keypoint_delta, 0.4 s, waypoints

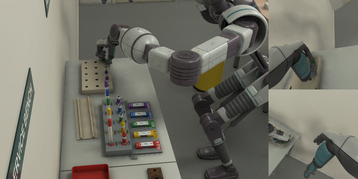R -81 731 1902, 0 100 0, -99 0 -11, 119, tips 21 -14 152, 30 130 154, 6 130 155. L -148 987 1688, -16 99 -4, 66 8 -75, 1, tips 24 -41 132, 27 -71 134, 9 -54 82. Camera 1014, 1 57 82, 100 -1 0

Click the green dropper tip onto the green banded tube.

R500500500t500500500i500500500m500500500 L506449485497500504503500498t501493497i501506498m500499498
